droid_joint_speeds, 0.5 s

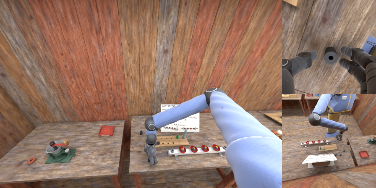R joints 84 40 -118 122 -65 -20 -21, 533 -191 38, -1 0 -100, -98 -17 1, 50, tips 0 -37 177, 15 36 178, -15 36 178. Torso joints 889. Base. Camera 146 -28 880, 85 -20 -50, -23 -97 0

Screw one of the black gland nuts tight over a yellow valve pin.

[0.01, -0.01, -0.01, 0.00, 0.01, 0.00, 0.00, 0.79, 0.000, 0.015, 0.000, 0.000, -0.014, 0.000, 0.000, -0.014, 0.000, 0.000, 0.000, 0.000, 0.000]
